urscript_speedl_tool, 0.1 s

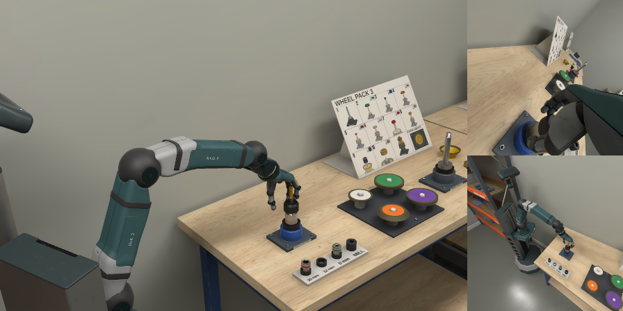R 99 900 1507, 1 100 0, 78 -1 63, 51, tips 17 16 124, 21 79 125, 4 85 126. Base. Camera 1025, -2 44 90, 100 5 0

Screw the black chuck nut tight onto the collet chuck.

speedl(in_tool([-0.134, -0.005, 0.003, 0.01, 0.00, 0.25]), a=5)
rq_move(123)
set_thumb([0.000, 0.000, 0.000])
set_index([0.000, 0.000, 0.000])
set_middle([0.000, 0.000, 0.000])
set_base([0.000, 0.000, 0.00])
